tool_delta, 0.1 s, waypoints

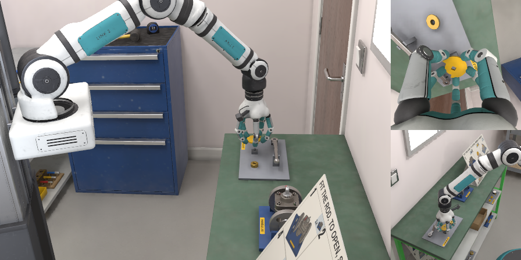R 164 724 1389, 0 100 0, -3 0 100, 52, tips 0 -34 147, 28 -9 147, 18 25 146, -21 30 147, -28 -9 146. Camera 1640, -2 44 90, 100 5 0

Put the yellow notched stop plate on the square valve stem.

R498435440500500490485t500510496i486505494m491490495r507488496l512505494
